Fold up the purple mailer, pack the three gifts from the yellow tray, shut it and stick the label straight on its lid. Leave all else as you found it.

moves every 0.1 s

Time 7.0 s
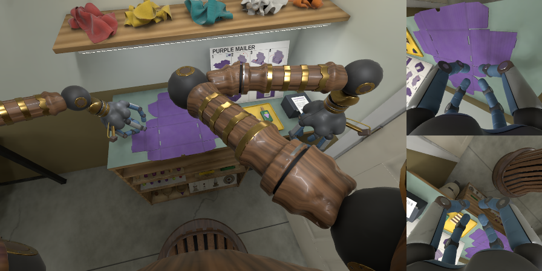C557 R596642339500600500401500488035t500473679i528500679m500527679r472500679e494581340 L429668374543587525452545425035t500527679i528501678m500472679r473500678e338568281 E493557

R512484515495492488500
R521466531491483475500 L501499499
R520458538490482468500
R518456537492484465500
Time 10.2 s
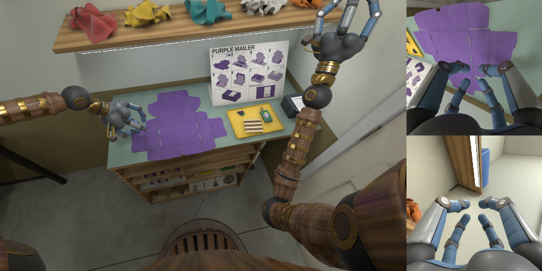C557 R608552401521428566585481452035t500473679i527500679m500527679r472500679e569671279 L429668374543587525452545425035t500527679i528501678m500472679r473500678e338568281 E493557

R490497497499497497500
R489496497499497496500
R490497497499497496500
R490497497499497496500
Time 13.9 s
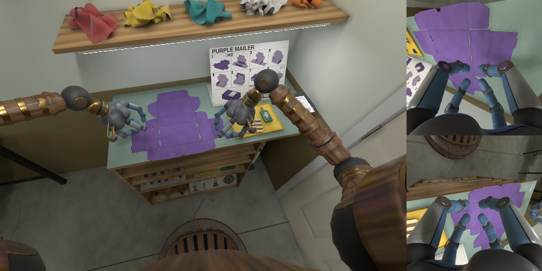C557 R525667365455588486424470558035t500473679i527500679m500527679r472500679e625639303 L429668374543587525452545425035t500527679i528501678m500472679r473500678e338568281 E493557

R498499500
hold
hold
hold
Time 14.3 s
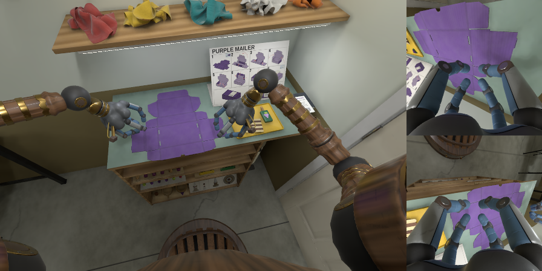C557 R525667365455588486424470558035t500473679i527500679m500527679r472500679e625639303 L429668374543587525452545425035t500527679i528501678m500472679r473500678e338568281 E493557

R495517496 L496511519
R489535493 L491524540
R487541494e490515489 L490532547e519530531
R489536496 L491533542e520526530
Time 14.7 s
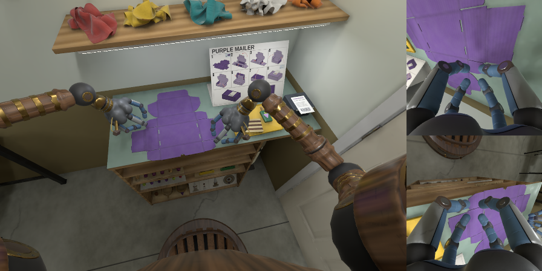C557 R521679363455588486424470558035t500473679i527500679m500527679r472500679e622644300 L426677388543587524452545425035t500527679i528501678m500473679r473500678e343577290 E493557

R494530497 L496531525
R498522498 L501526507
R498511499 L503514498
R496504500 L505504496
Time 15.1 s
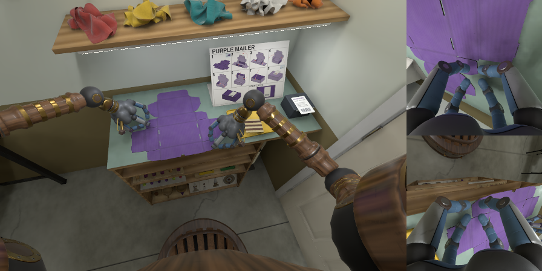C557 R519688363455588486424470558033t500475678i527500679m500527679r474501678e620647297 L425688395543587524452545425033t500525677i528501678m500473679r473500678e347585294 E493557

R492503503 L508502496t500503502
R490503503t500497502r498500502 L510502494t500504502
R493503496r497500502 L509501490t500505503
R498503489r496501503 L507501485t500507503e497498496
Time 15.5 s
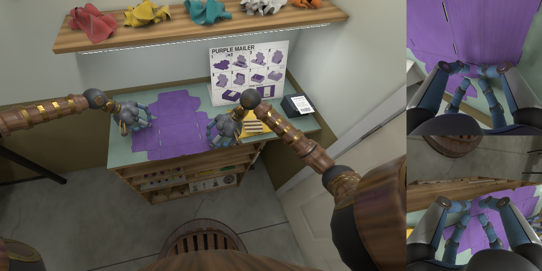C557 R517688364456589486424471558032t500475677i527500679m500527679r476500677e618646299 L428688393543587525452545425031t500523677i528501678m500473679r473500678e347585294 E493557

R500502483t500495503r495500503 L506500482t500508504e496496495
R501502482r494499503 L505500482t500509504
R501502488r494499503 L504501488t500510504
R500500495t500501499r493497503 L502501495t500510504
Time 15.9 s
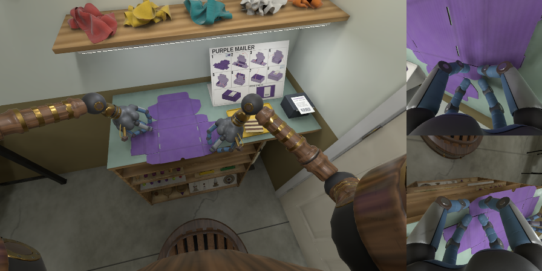C557 R517688359455588487424470558036t500471680i527500679m500527679r475503678e619648294 L429687387543587525452545425032t500524677i528501678m500473679r473500678e345582292 E493557

R502494497 L499495499t500511505
R503488496501500499500r493496503 L499488500499498500500
R500484494513501495500r496497502 L507488499493488499500t500509504
R496484491525503492500r502500499 L518491497487477497500t500501500e510487521
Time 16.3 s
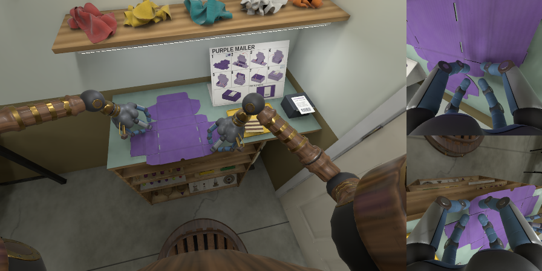C557 R518684357458591494423468556035t500473679i527500679m500527679r469499681e621648292 L430684387541588524459542419042t500534682i528501678m500473679r473500678e345580292 E493557

R492487488529503491500r504501498e519488495 L522494496485474497500t500494497
R488490485528503491500e524473515 L520494497486476497500t500493497
R483495482526503492500e516473526 L520495498486476497500
R472503473521502494500e495490526 L522496498484473497500
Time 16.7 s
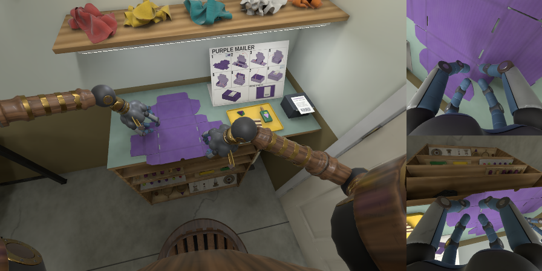C557 R512680353472589535421458544035t500473679i527500679m500527679r472500679e629640296 L439682386537591519495523403036t500528679i528501678m500473679r473500678e349575301 E493557

R462510465517501496500e472513517 L523495497482471496500
R457513461516502497500e458528508 L524494496482469496500
R457514460515502497500e451532503 L524494496482469497500
R459517461514502497500 L524494497482469496500
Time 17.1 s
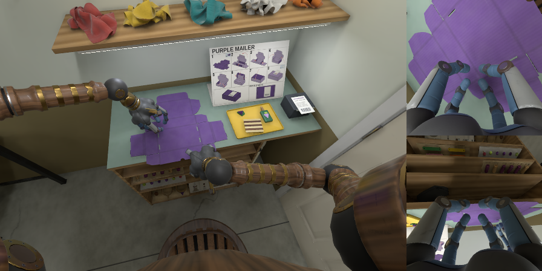C557 R495685338477580556419453535035t500473679i527500679m500527679r472500679e613649301 L449680384535593511541495409036t500528679i528501678m500473679r473500678e356574309 E493557

R463523467513502497500 L525495497482469496500
R475537482509501498500 L528496497482469496500e518503519
R488544497504501499500 L532499499484473497500e521503521
R497529502501500500500 L540509504490483498500e527511524
